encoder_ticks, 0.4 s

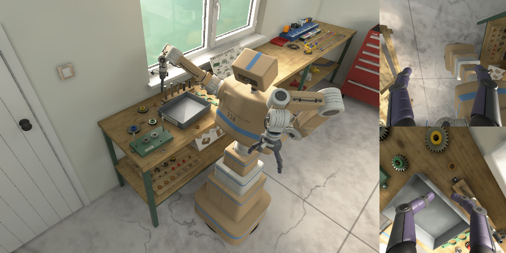R joints 143 43 77 86 70 31 -97, 108 -707 177, 11 -3 -99, -66 -75 -5, 34, tips 0 -26 146, 0 25 146. L joints 165 23 -134 98 -84 61 -129, 328 281 366, 0 0 -100, 0 -100 0, 126, tips 0 75 146, 0 -74 147. Torso joints 451. Base. Camera 1025 539 1151, -52 -54 -66, -72 69 0
3674,2539,2925,3021,2846,2399,940,34,0,-26,146,0,25,146,3921,2312,527,3158,1094,2748,578,126,0,75,146,0,-74,147,451,0,0,2048

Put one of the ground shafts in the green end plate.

3803,2641,2849,2815,2841,2535,1037,34,0,-26,146,0,25,146,3920,2312,526,3157,1095,2747,577,126,0,75,146,0,-74,147,451,0,0,2048
